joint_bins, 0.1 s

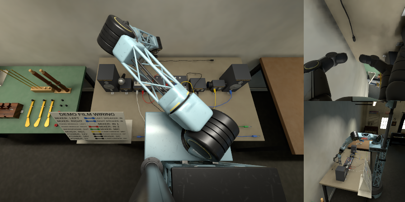R joints -47 77 -43 96 120 55 127, 782 309 140, 30 48 -83, -94 29 -18, 28, tips 0 -29 158, 30 121 160, 0 22 159, -30 121 161. Torso joints 779. Base. Head 0 69. Camera -4 204 1104, 36 0 -93, 0 -100 0

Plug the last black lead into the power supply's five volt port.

131 131 131 118 124 126 142 50 128 128 128 128 128 128 128 128 128 128 128 128 129 128 128 128 128 128
